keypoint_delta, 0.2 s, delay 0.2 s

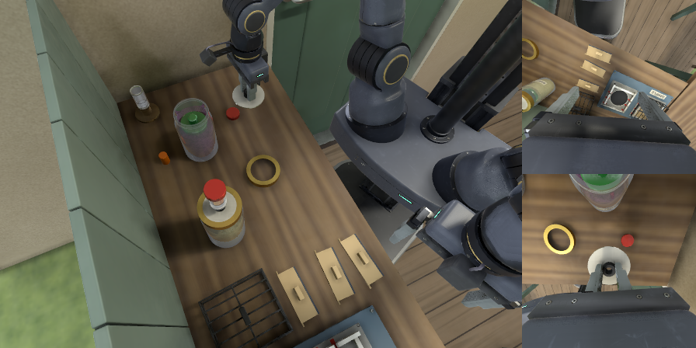R -23 613 530, 0 100 0, -51 0 86, 23. L 250 454 80, 0 100 0, 70 0 -72, 110. Base. Camera 764, 1 90 44, 100 -1 0

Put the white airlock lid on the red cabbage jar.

R434433463489500519512500480 L500500500 B500500500
